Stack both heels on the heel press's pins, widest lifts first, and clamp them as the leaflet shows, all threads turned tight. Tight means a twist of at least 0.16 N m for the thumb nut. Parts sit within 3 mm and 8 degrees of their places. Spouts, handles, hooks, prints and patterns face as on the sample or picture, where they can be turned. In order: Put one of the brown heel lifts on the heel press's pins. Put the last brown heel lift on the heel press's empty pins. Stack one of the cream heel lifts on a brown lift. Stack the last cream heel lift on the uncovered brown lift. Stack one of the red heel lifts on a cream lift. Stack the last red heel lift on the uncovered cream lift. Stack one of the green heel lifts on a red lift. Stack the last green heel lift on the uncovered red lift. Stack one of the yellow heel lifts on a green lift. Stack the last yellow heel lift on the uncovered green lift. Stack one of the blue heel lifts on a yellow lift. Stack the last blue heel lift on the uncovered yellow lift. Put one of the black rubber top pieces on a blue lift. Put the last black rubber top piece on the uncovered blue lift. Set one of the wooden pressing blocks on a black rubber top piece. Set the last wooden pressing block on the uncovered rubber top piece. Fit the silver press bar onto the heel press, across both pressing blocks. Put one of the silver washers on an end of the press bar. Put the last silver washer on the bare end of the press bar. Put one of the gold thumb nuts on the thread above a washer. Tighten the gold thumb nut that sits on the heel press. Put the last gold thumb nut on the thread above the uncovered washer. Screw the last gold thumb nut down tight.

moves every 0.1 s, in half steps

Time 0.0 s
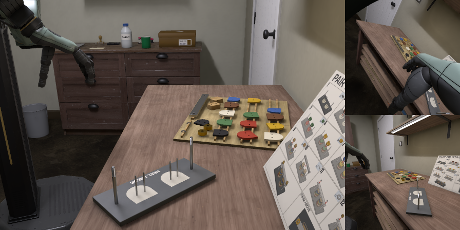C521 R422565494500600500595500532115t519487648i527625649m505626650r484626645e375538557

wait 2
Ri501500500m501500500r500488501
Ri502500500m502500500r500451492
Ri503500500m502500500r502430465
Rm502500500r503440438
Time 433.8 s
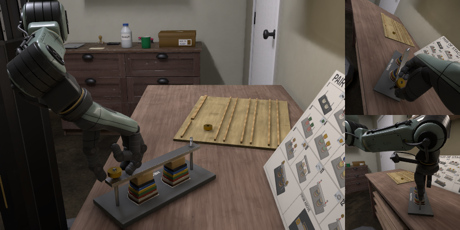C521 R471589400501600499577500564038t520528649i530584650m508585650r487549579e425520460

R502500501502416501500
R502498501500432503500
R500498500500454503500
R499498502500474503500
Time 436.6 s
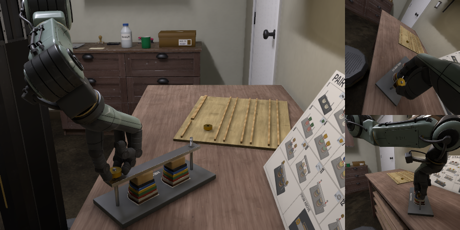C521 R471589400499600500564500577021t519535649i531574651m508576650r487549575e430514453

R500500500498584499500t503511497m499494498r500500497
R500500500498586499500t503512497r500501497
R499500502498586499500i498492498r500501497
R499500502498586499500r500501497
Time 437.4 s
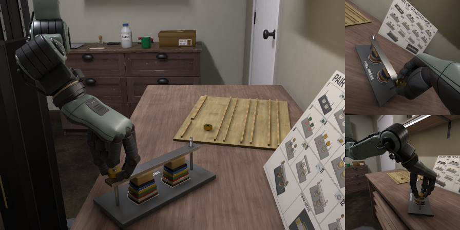C521 R471589400500600501595500469020t519535649i531573651m507575650r487551568e417533489

R502500501499562502500
R502500501499556502500
R500500500499556502500
R500500500499556502500
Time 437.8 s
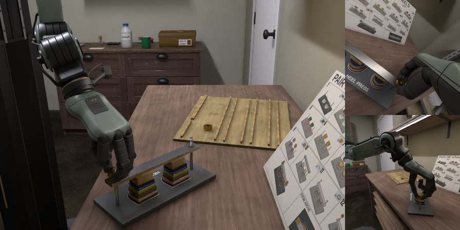C521 R471589400500600501566500425020t519535649i531573651m507575650r487551568e416536499

R502500501499554502500
R502500501499552502500
R500500500500552500500
R500500500500554500500
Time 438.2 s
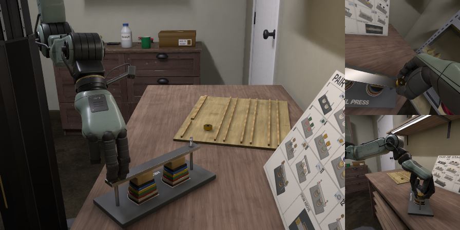C521 R471589400501600500530500405020t519535649i531573651m507575650r487551568e416536503

R502500501499554502500t504512497m500496498r500501500
R502498501499552502500
R500500500502556501500
R500500500502560501500
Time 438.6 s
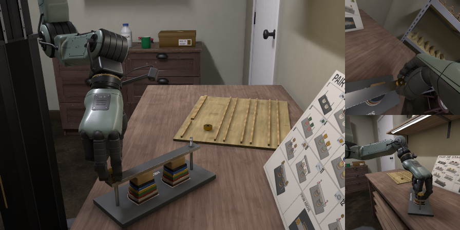C521 R471589400500600500488500401020t520535649i531574651m507575649r487552568e420535500

R502498501500564500500
R502500501500568500500
R500500500502572501500
R501498498503576500500
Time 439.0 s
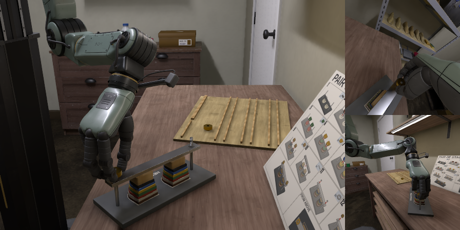C521 R471589400500600499440499420020t520535649i531574651m507575649r487552568e429533492

R503500500503580500500
R500500500502582501500
R500498500503582500500
R501498498503582500500
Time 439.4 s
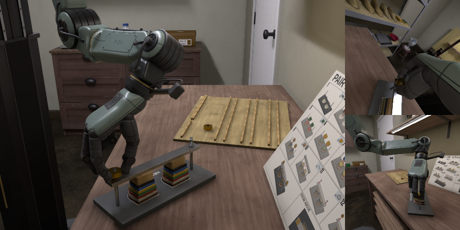C521 R471589400500600499405500470020t520535649i531574651m507575649r487552568e442525478

R500498500503574500500
R500498500503554500500
R500498500503534500500
hold
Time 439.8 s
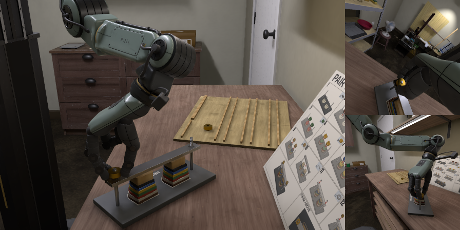C521 R471589400500600499401500513020t520535649i531574651m507575649r487552568e449516466

Rt503510498m501497499
Rt503508498i498493497m501498499
hold
hold
R500498500500502500500i499493498
